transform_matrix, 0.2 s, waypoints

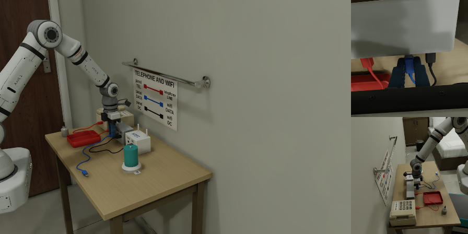R 528 250 48, 0 0 -100, 24 -97 0, 14. Base. Camera 327 -1073 598, 35 88 -33, 93 -37 1
matrix: 0.970 0.244 -0.004 0.528 0.244 -0.970 -0.003 0.250 -0.004 0.002 -1.000 0.048; gripper: 0.014
base: 0.000 0.000 0.000

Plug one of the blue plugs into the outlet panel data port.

matrix: 0.970 0.243 -0.004 0.533 0.243 -0.970 -0.004 0.251 -0.005 0.003 -1.000 0.048; gripper: 0.000
